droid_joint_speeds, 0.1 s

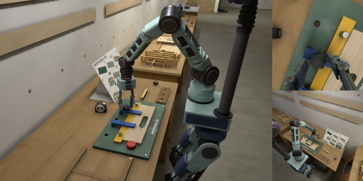R joints -43 36 -45 120 40 40 24, 444 43 923, 0 0 -100, -78 -62 0, 54. Torso joints 400. Base. Camera 92 1099 1615, 24 -85 -47, -96 -28 2

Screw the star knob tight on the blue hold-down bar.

[0.48, -0.24, 0.59, 0.05, -0.42, -0.22, -1.75, 0.61, 0.000, 0.000, 0.000, 0.00]
